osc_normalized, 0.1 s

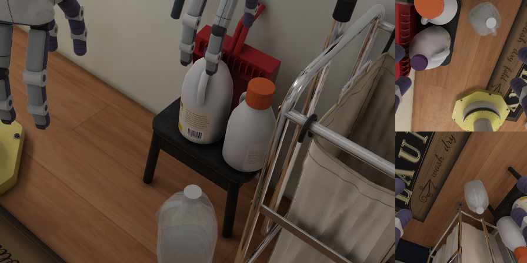R 659 -177 743, 2 1 -100, -22 97 0, 182, tips 29 -104 235, 29 103 235, -29 103 235, -29 -104 235. L 893 133 720, 0 0 -100, -9 -100 0, 182, tips 29 104 235, 29 -104 235, -29 -104 235, -29 104 235. Camera 1104 -737 1308, -18 68 -71, 93 35 10

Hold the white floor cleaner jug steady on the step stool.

[0.076, 0.074, -0.090, 0.016, -0.036, 0.047, -0.66, 0.000, 0.007, 0.004, 0.000, -0.020, 0.004, 0.000, -0.020, 0.004, 0.000, 0.020, 0.004, 0.056, -0.014, -0.072, 0.000, 0.007, -0.240, -0.66, 0.000, -0.008, 0.000, 0.000, 0.014, -0.001, 0.000, 0.014, -0.001, 0.000, -0.015, 0.000]
